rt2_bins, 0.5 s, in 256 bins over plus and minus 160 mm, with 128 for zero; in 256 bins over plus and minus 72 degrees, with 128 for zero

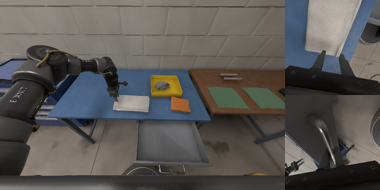R 170 -190 722, 76 41 -50, -55 1 -84, 14. L 608 198 950, -1 0 -100, -100 1 1, 40. Base. Head 0 48. Camera 128 0 1516, 67 0 -74, 0 -100 0

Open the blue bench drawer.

0 125 127 130 129 128 128 135 128 128 128 128 128 128 162 128 128 128 128 128
